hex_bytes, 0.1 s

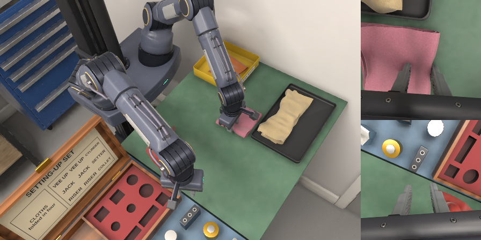R -79 909 351, 0 100 0, -99 0 15, 31. L 92 1076 678, 6 100 8, -60 10 -79, 33. Camera 1091, -9 83 55, 99 10 0

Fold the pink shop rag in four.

800801800800800800B8F7FE7F480082D813800C01
